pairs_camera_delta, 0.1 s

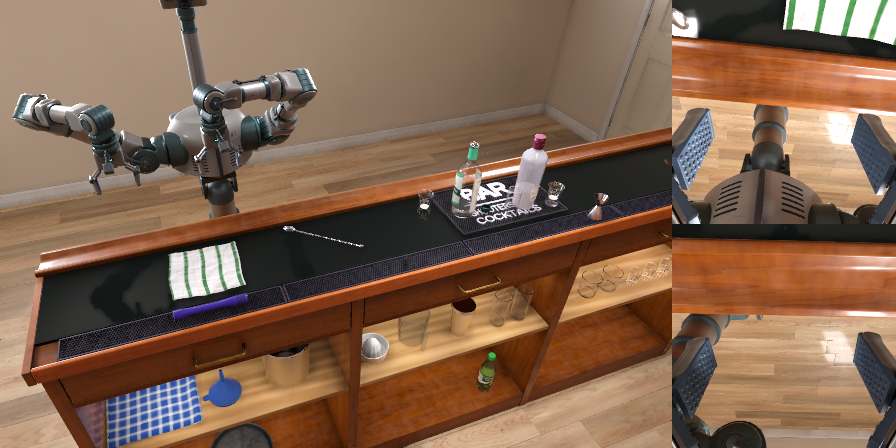R -628 -102 1472, 1 79 61, -92 25 -31, 96. L -335 -160 1483, 1 79 61, -92 25 -31, 96. Base. Camera 1045, 0 -79 -61

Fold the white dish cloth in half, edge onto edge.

R: position x=+13 y=-6 z=+2 rotation rx=-0.3 ry=-0.4 rz=+0.5 | L: position x=+14 y=-4 z=+4 rotation rx=-0.2 ry=-0.4 rz=+0.6 | base forward=+0 left=+5 turn_left=+0.0
